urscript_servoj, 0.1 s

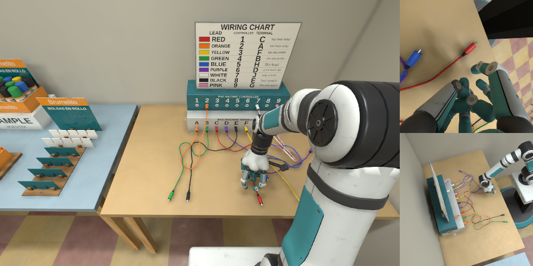R joints 5 14 124 3 60 -102, 407 -15 894, -31 8 -95, -8 99 10, 28, tips 0 25 106, 27 -9 147, 17 23 147, 3 -12 124, 23 9 79. Torso joints 608. Base. Head 0 45. Camera 23 187 1557, 71 0 -71, 0 -100 0
servoj([0.0828, 0.2506, 2.1589, 0.0593, 1.0521, -1.7839])
rq_move(210)
set_thumb([0.000, 0.025, 0.106])
set_index([0.027, -0.009, 0.147])
set_middle([0.017, 0.023, 0.147])
set_ring([0.003, -0.012, 0.124])
set_little([0.023, 0.009, 0.079])
set_torso([0.608])
set_base([0.000, 0.000, 0.0000])
set_head([0.0011, 0.7847])

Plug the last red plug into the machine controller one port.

servoj([0.0572, 0.2411, 2.1987, -0.0087, 1.0247, -1.8965])
rq_move(198)
set_thumb([0.000, 0.028, 0.100])
set_ring([0.013, -0.016, 0.112])
set_little([0.020, 0.007, 0.092])
set_base([0.000, 0.000, 0.0001])
